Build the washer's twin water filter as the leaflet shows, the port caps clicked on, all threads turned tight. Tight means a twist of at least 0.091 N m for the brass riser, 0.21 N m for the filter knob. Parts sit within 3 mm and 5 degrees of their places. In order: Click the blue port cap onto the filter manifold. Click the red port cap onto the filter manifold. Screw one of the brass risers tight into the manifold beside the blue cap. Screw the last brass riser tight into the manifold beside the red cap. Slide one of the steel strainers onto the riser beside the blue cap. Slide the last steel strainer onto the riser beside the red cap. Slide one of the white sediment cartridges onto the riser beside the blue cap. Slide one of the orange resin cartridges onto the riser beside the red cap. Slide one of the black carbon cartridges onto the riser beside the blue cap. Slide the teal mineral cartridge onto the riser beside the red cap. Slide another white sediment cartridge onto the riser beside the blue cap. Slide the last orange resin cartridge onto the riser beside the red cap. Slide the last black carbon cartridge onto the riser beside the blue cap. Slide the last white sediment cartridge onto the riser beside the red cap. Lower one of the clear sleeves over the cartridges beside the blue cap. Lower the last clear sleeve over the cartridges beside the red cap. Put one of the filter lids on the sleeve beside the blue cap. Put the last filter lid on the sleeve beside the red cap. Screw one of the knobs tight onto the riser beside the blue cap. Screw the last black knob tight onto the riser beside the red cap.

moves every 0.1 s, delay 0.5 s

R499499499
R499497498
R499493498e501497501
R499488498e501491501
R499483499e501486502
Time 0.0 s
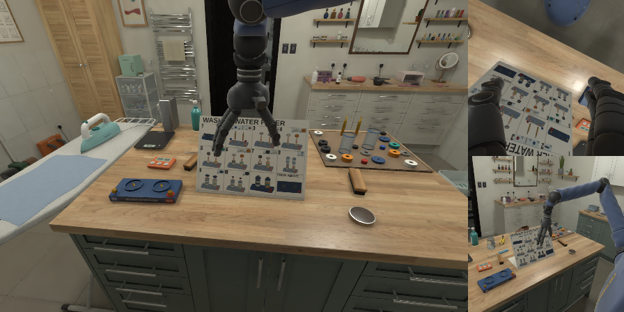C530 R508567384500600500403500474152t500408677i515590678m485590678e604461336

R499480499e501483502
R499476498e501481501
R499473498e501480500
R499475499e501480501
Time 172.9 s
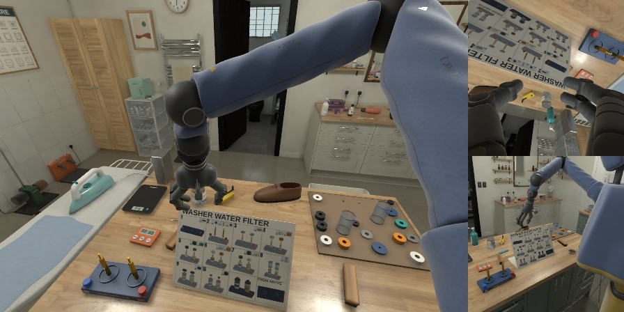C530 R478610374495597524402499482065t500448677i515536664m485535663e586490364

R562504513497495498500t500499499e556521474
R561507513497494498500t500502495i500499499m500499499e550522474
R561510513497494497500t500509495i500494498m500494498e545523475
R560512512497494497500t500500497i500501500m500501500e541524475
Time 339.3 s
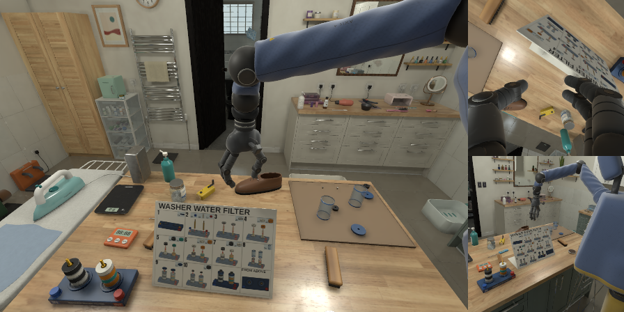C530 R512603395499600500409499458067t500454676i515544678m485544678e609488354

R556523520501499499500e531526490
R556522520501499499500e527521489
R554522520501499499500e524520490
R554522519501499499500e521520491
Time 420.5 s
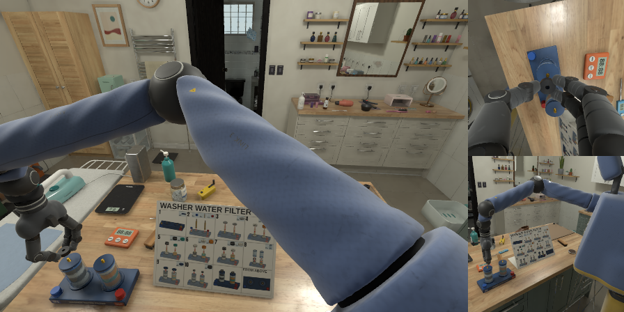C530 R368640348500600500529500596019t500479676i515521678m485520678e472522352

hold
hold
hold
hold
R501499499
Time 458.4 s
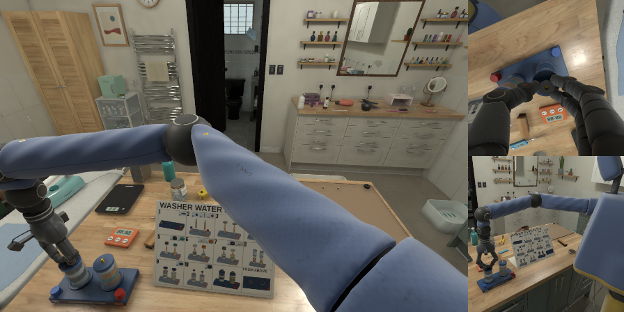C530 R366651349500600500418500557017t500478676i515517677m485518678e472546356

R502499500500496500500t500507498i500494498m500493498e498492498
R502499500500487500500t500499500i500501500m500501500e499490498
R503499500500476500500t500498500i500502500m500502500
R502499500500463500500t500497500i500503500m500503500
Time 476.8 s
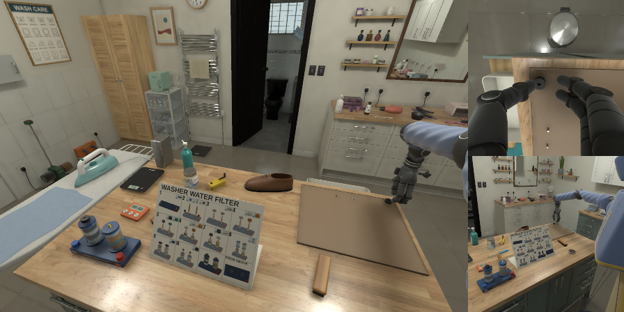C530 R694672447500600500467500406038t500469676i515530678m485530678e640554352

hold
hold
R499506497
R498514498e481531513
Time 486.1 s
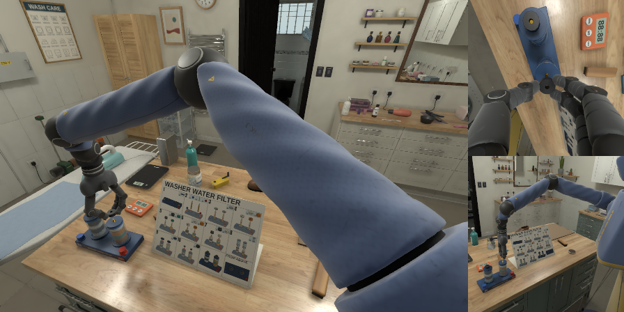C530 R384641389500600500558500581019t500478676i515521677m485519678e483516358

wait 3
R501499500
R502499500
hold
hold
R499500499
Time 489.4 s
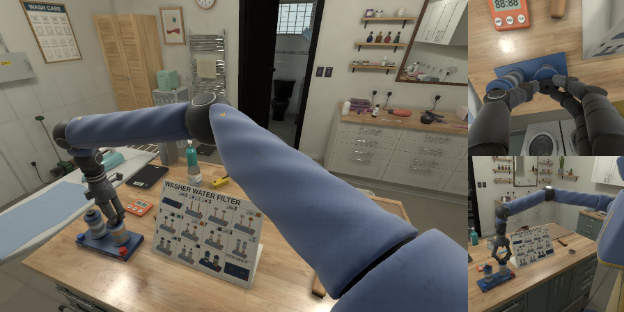C530 R382649391499600500572501431019t500478676i515521677m485518678e485542364

R503500499500549499500e497505499
R503501499500548500500
R504500498500547500500t500510497i500492498e498503499
R503501498499548500500e498498499
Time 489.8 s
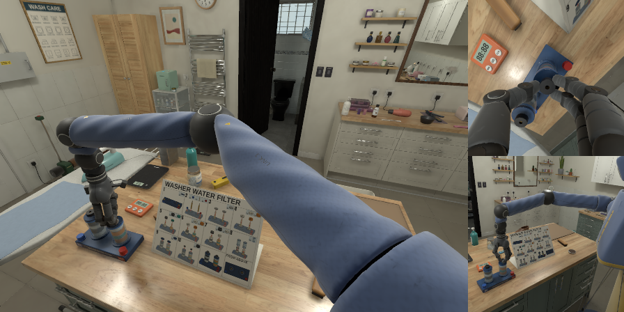C530 R382649391499600500504500400019t500479676i515521677m485519678e486549365

R503501498499548500500e497500498
R503500497500548500500e497503498
R502501497500548499500e497503498
R502501497500547500500e497503498
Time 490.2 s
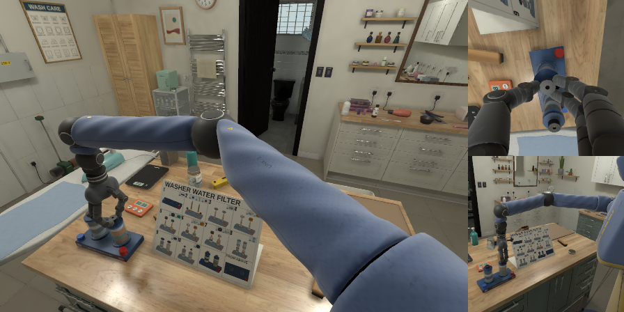C531 R382651391499600500437500423019t500479676i515521677m485519678e487552365

R501500497500547500500e498504499
R501501497499548500500e497502498
R501500497499548500500e497503498
R500501498500548500500e496502498
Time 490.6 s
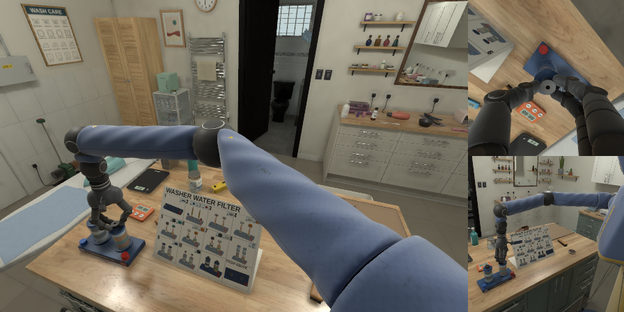C530 R383657391500600500401500485019t500479676i515522677m485519678e487557365

R500500498500543500500e496497498
R500500498499535500500e495487497
R500500499499523500500t500505499i500496499m500495499
Rt500501500i500499500m500500501
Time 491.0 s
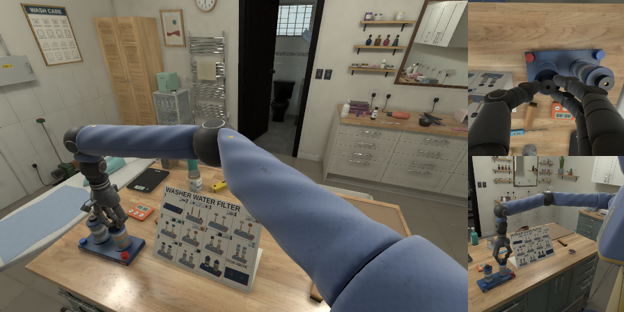C530 R383659390499600500416499554019t500479676i515522678m485519678e487558365

R501500499500494500500t500499500i500502500m500502500
R501500499501480500500t500497500i500503500m500503500
R501500500501468500500t500496500i500504500m500504500
R500499500500458500500t500495500i500505500m500506500e490462493
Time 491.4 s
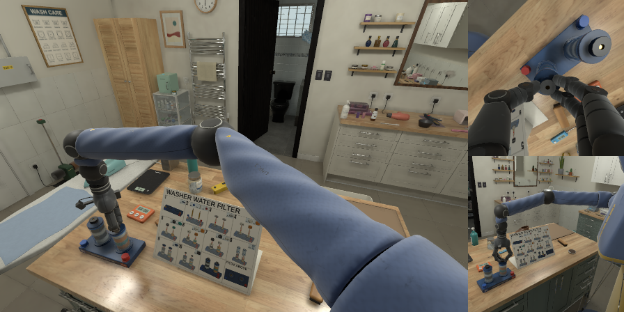C530 R382659390500600500454500589019t500479676i515522678m485519678e486555365

R499498499500452500500t500496500i500503500e490468490
R500497499501450500500i500501500m500505500
R500499499500449500500m500502500e494489491
R500497501500448499500t500499500
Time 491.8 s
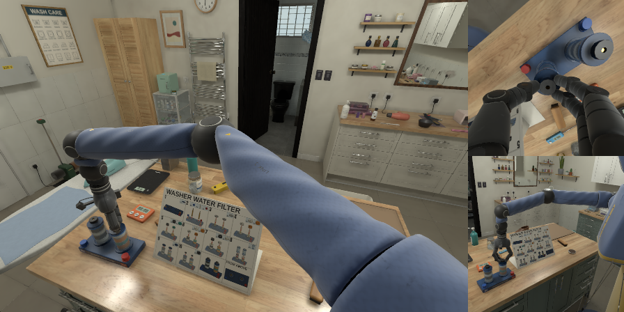C530 R383660390500600501432499574025t500476677i515525678m485522678e486554365

R500499499500448500500e491485488
R499497499501448500500
R500498498501448500500
R499497499500448500500e490482487
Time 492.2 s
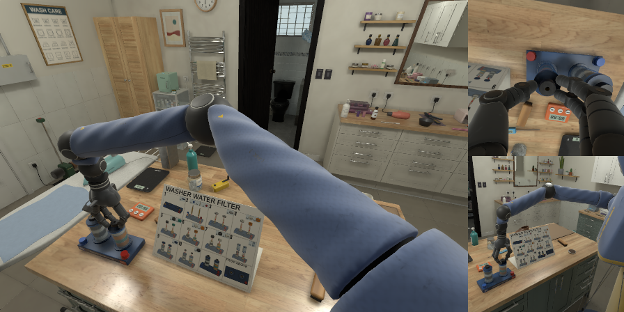C530 R383655391500600500400500507033t500472677i515527678m485527678e484536363

R500500499500448500500
R500499499501448500500
R500497499501448500500
R500499498500448500500e487483485
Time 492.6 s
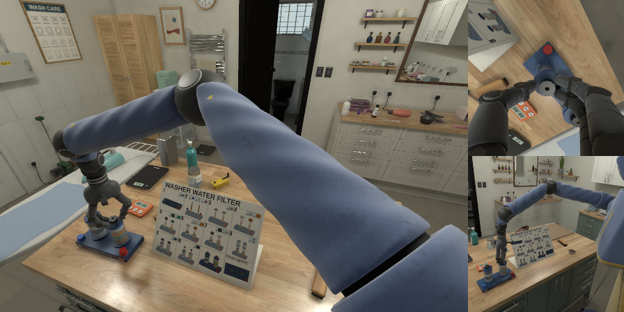C530 R382651391500600501425500433033t500471677i515527678m485527678e481524359

R499499499500448500500
R499498498501447500500
R500499498501450500500
R500498499500454501500
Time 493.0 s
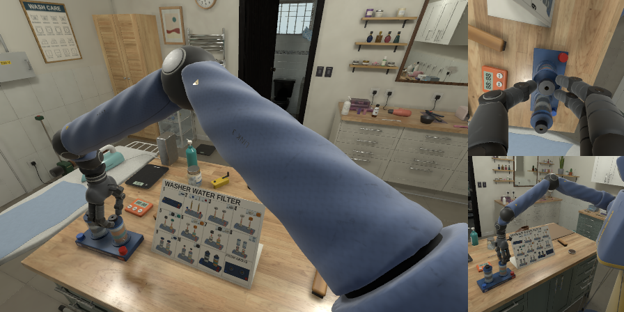C530 R383649391500600500496500400034t500471677i515527678m485527678e477514353

R500498499500457501500e496500497
R501499499500459500500e499505501
R501500499500459500500e499506502
R500499498501458500500e499504501
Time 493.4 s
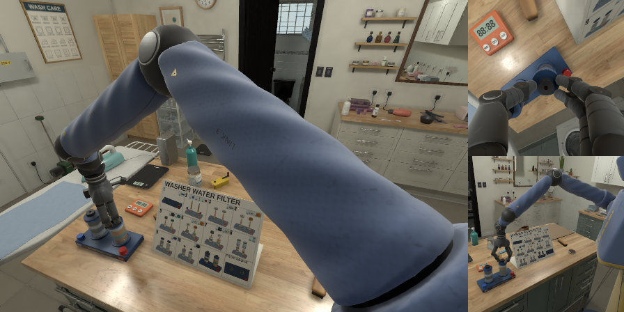C530 R382650391500600501569500427034t500471677i515527678m485527678e471506345

R501499498501458500500e499505502
R501498498500458500500e500505502
R500498499500458500500e499506502
R500499499500459500500e499506502
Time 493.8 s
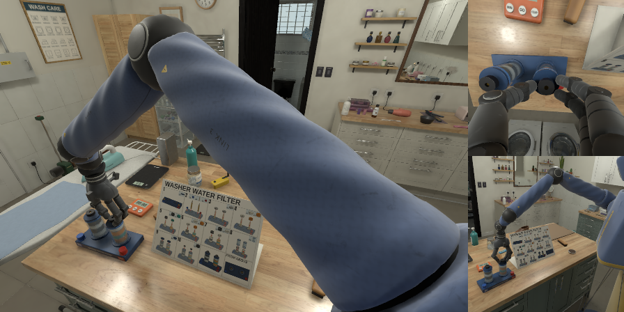C530 R382650391500600500599500484034t500471677i515527678m485527678e470504344

R501499499500459500500e499505502
R501499498501458500500e499505502
R501499498501458500500t500503500i500498500m500498500e500506503
R501499498500463500500t500502500i500499500m500499500e503509506
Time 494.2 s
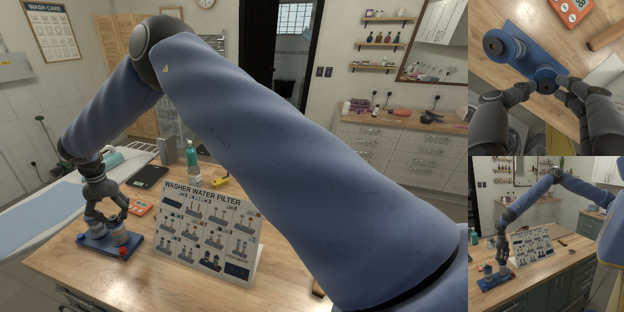C530 R382649391500600500588500547034t500471677i515527678m485527678e471504344

R500499499500469500500t500505498i500497499m500496499e504512508
R500501500500481500500t500501500i500501500m500500501e503514508
R500502499500493500500t500504499i500498499m500497499
R501502499t500507498i500495499m500495498e501512506
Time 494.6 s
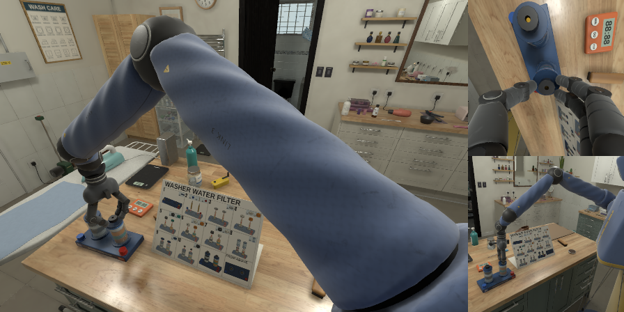C530 R382650390500600501543499590033t500472677i515527678m485527678e471505345

Rt500511497i500492498m500493498e502513507
Rt500505499i500496500m500497500
R501501500t500505499m500497500
Rt500507498i500497500m500496500
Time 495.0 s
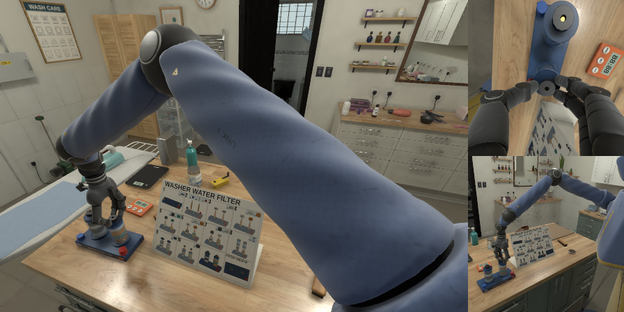C530 R382650391500600500514500599027t500475676i515526677m485524678e473507347

Rt500508497
Rt500507498
R500501499500499500500t500503500i500499500m500499500
R500501499500497500500t500499500i500501500m500501500e501509504
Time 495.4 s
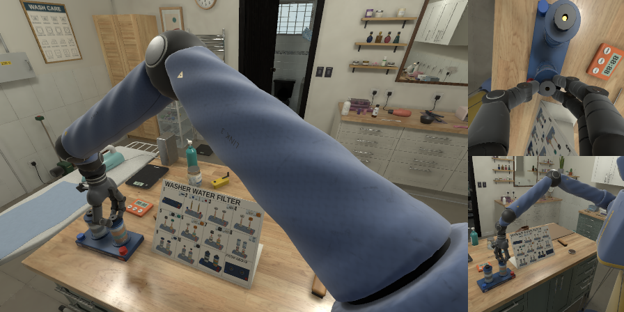C530 R382650391500600500514500599021t500477676i515521677m485521677e474509349

R501500499500493500500t500498500i500502500m500502500e502511506
R501499500500490500500t500500501i500502501m500502501
R500497499500488500500t500506499i500498501m500499501
R500496499500488500500t500511497i500495499m500495499
R501497499501492500500t500512496i500492498m500492498
hold
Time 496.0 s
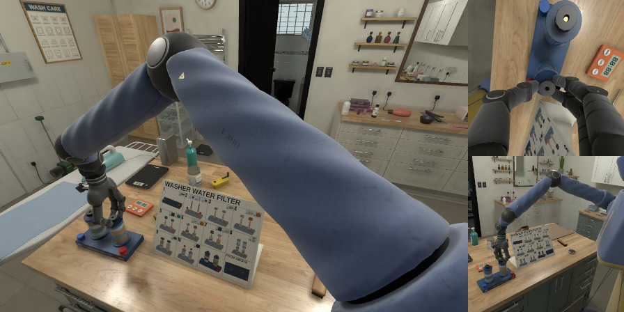C530 R382650391500600500506500600024t500475676i515522677m485521676e475510350

Rt500512496i500492498m500492498
R500498500500501500500
R500498500500510500500i500493498
R500498499500522500500
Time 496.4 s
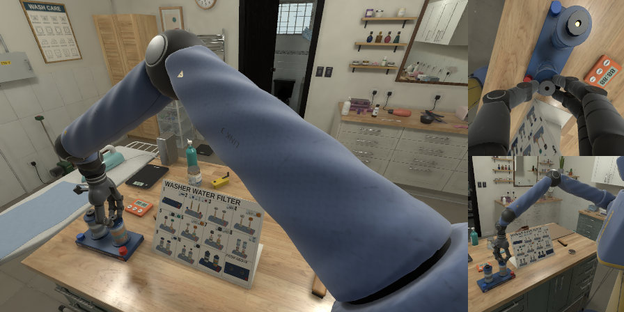C530 R383650390500600500491500600022t500477677i515521677m485521677e474509349

R500498500500536500500e508522514
R501498500500547500500
R501498500500552500500
R501498500500553500500
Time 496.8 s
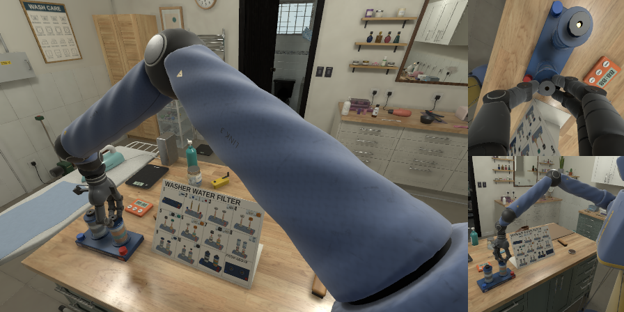C530 R382650390500600500502500600021t500477677i515520678m485521677e474509349

R502499500500553500500
R502499500500552500500
R502498499500553499500
R502499499500553499500
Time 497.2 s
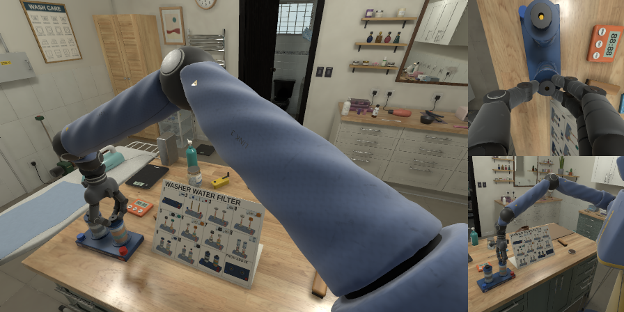C530 R382650390500600500559500581021t500477677i515519677m485521678e479518355

R502499499500553499500
R502499499500553499500
R502499499500552499500
R502499499500550500500
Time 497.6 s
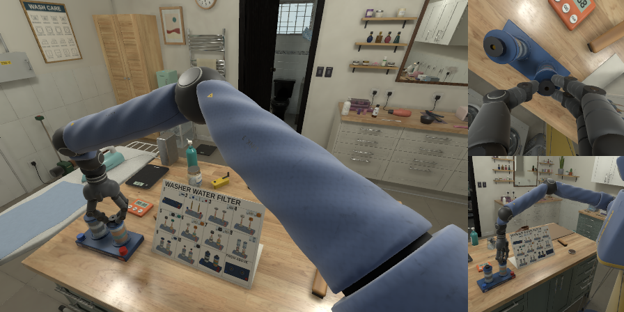C530 R382650391499600500599501513020t500476677i515519677m485520678e483528360

R502499498500550500500t500513495i500497499
R502499498499550499500
R501499498499550499500
R501499498500550499500m500491497
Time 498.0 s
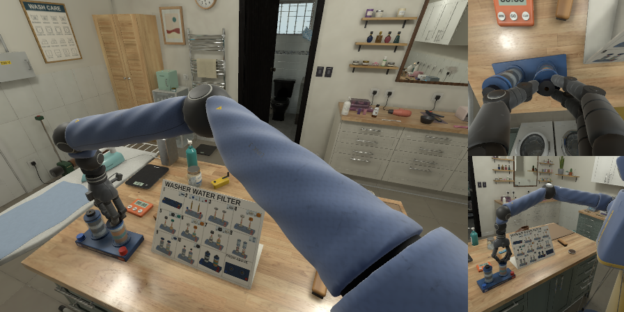C530 R382650391500600500578500437020t500476677i515518677m485521678e485537363

R501499497500549500500
R500500497499549500500e498513500
R500499498499548500500
R500499498499547500500
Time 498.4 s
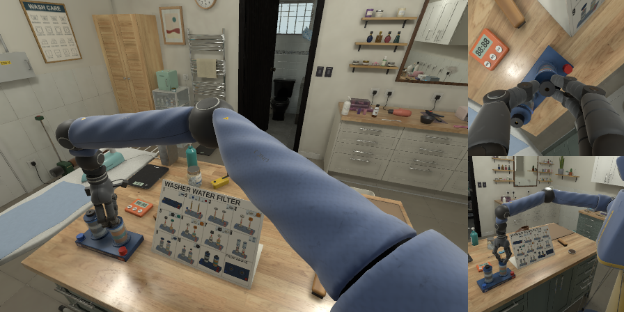C530 R382650391500600500512500401020t500477677i515518677m485522678e486545365

R500500498499546500500
R500499499500546500500
R500499499500546500500
R500499499499546500500e496494498
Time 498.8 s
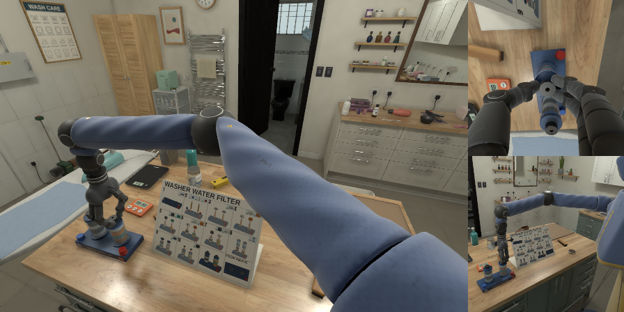C530 R383650391500600501442500419020t500477676i515519677m485522678e487550365

R500499499499546500500e496494498
R500499500500545500500
R500499500500546500500t500511497i500494498m500490497
R500499500500544501500e498496499
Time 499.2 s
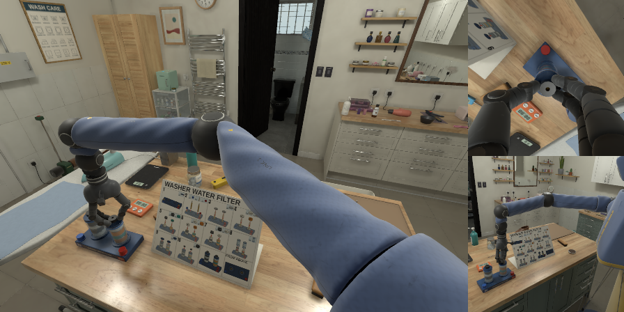C530 R383650391500600500401500485020t500478676i515519677m485522678e487552366

R500499500500538500500e497484498
R501500500500529500500e497481497
R501499500500516500500
hold
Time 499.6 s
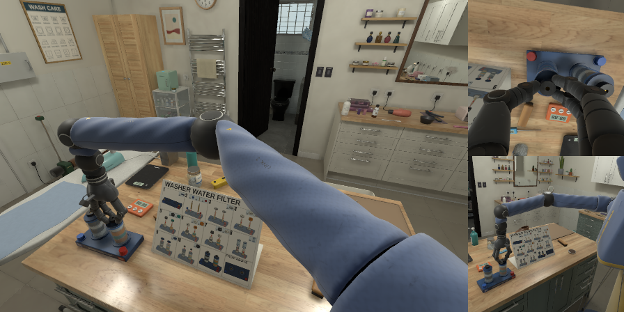C530 R383650390500600500411500545019t500479676i515520678m485521678e486552365

hold
hold
R501500500501498501500t500507498i500496499m500494498e500497500
R501499500501494501500t500502499i500499499m500498499e498494499
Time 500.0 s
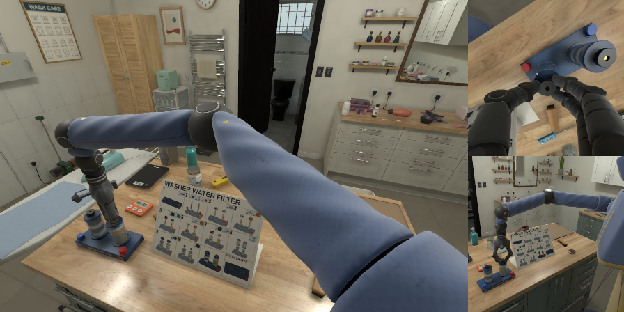C530 R382649390500600500438500578019t500479676i515520678m485521678e485544365

R502499501501485500500t500499500i500501500m500501500
R501499501501474500500t500498500i500502500m500502500
R501499500501462500500t500497500i500503500m500504500e495488496
R501498500501453500500t500496500i500504500m500505500
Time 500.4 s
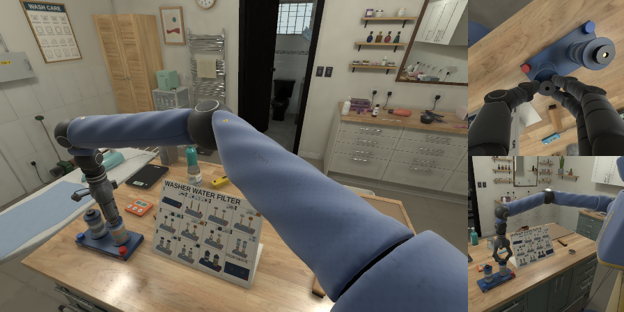C530 R382650390500600500438500578019t500478677i515520678m485521678e486544365

R501498499500450500500t500495499i500505500m500505500
R500498499500450500500t500497500i500505500e494484494
R499497499500450500500i500503500
R500497499501449500500i500501500
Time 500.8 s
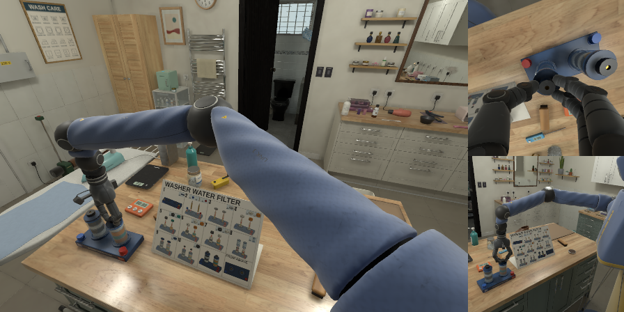C530 R383650391500600500413500550025t500475677i515523678m485523678e485539364

R500499499501448500500i500499500e491482491
R500499500500447500500
R499498499500448500500
R500498499501449500500e490482489
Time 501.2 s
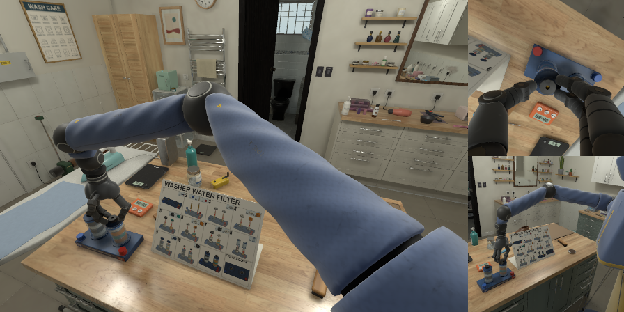C530 R383650391500600500403500476034t500471677i515528678m485527678e483531361

R500498499501448500500
R499498499500448500500
R499499498500448500500e489484486
R500499499501448500500
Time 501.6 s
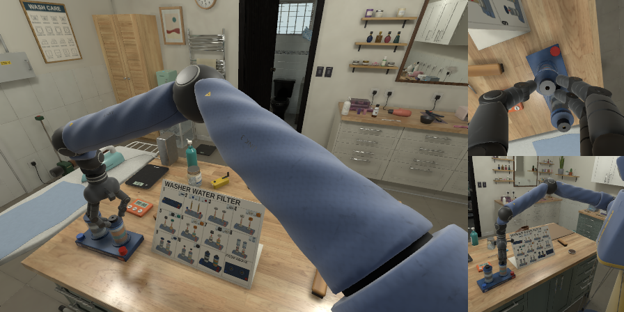C530 R383650391500600500450500413034t500471677i515528678m485528678e481522358

R500498498501448500500
R500498498500448501500
R500499498500452501500
R500499499500456500500e491495490
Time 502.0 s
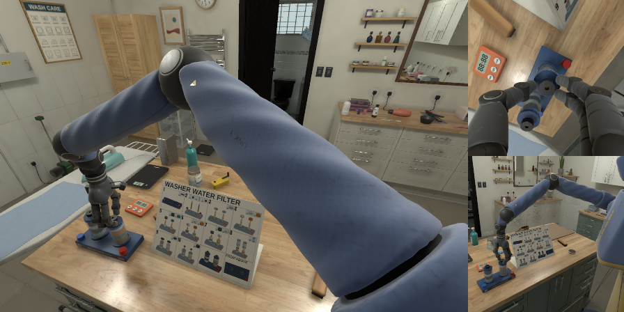C530 R382650391500600500528500404034t500471677i515528678m485528678e476513352

R500498499500458500500e494501496
R500499499500459500500e499505501
R501499499501459500500e501506503
R501499498501459500500e501505503
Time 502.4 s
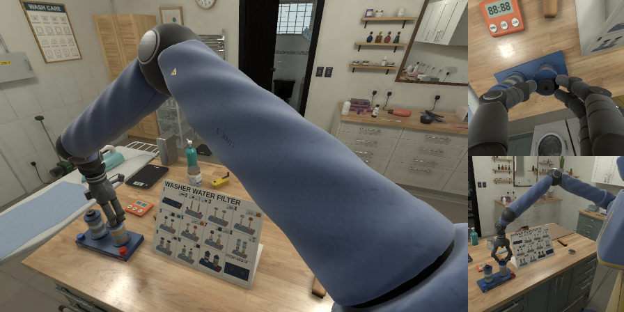C530 R382650391500600500587500451034t500471677i515528678m485528678e472505345

R501498499500458500500e500504502
R501498498500458500500e497504500
R500499498500459500500e498504499
R500499498500459500500t500503500i500498500m500498500e498504500
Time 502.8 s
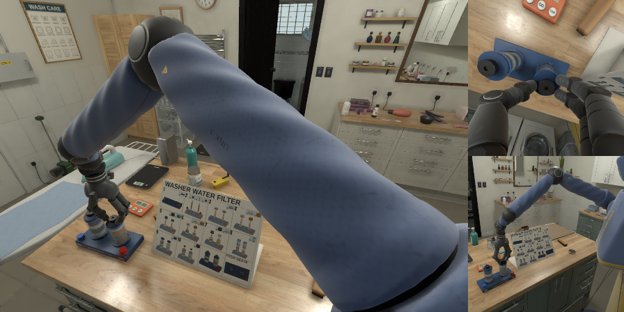C530 R382650391500600500599500513034t500471677i515527678m485528678e471505344

R501499499501463500500t500505500i500495500m500496500e500507504
R501499499501469500500t500505500e504510508
R501499499500481500500t500502500i500495500m500496500e503512508
R501499500500493500500t500500499i500495500m500496500
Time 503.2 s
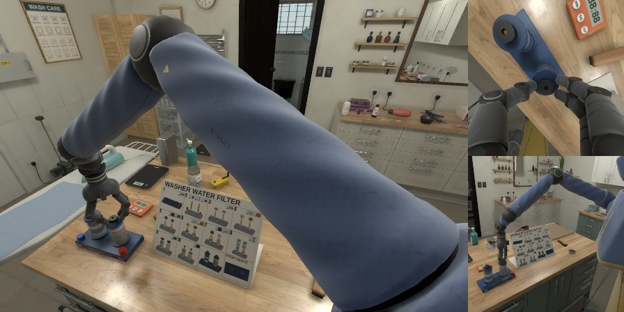C530 R382649391500600500572500570034t500471677i515527678m485528678e471504344

Ri500495500m500496500e501508504
R500499499500501500500i500500501m500496500
R500499499500510500500i500501500m500496500
R500499499500522500500t500500501m500496500
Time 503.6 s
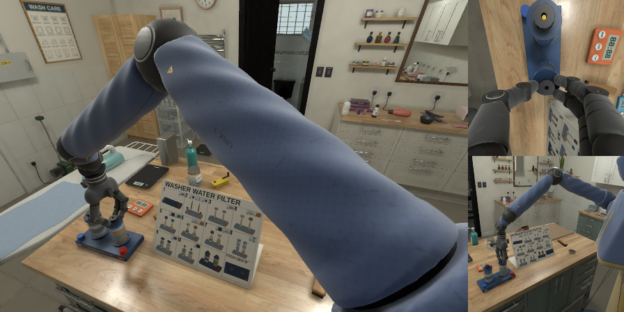C530 R382650391500600500533500594026t500475677i515523678m485524678e472506346

R501499499500536500500t500502500i500497499m500499500
R500499499500547500500t500507498i500493498m500496498
R500499500499552500500t500511496i500490497m500493497
R501499500499552500500t500511496i500491497m500492497
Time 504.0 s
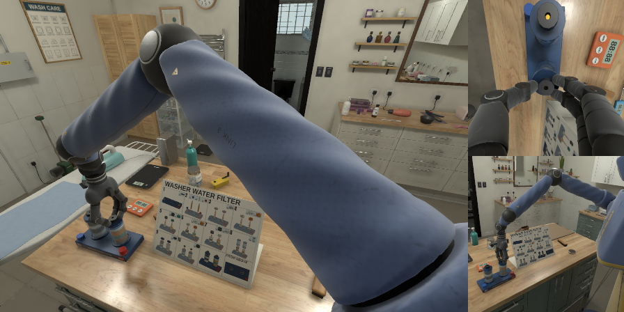C530 R382650391500600500538500593024t500473676i515521679m485520678e473507347

R500499499500552500500t500511496m500492497
R500499499500553500500
R500499500500553500500
R501499500500553500500t500510497
